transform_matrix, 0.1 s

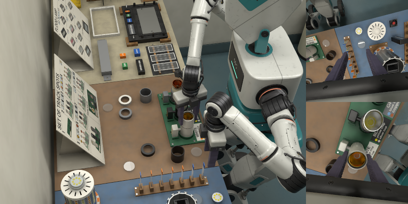R 331 69 105, 0 0 -100, -95 -31 0, 54. L 311 370 267, 0 0 -100, 0 100 0, 55. Base. Camera 571 1162 1422, -6 -67 -74, -100 9 0
right matrix: 0.314 -0.950 -0.002 0.331 -0.950 -0.314 -0.001 0.069 0.001 0.002 -1.000 0.105; gripper: 0.054
left matrix: -1.000 0.002 0.004 0.311 0.002 1.000 -0.004 0.370 -0.004 -0.004 -1.000 0.267; gripper: 0.055
base: 0.000 0.000 0.000

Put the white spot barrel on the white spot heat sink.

right matrix: 0.314 -0.949 -0.001 0.331 -0.949 -0.314 -0.001 0.069 0.000 0.001 -1.000 0.105; gripper: 0.064
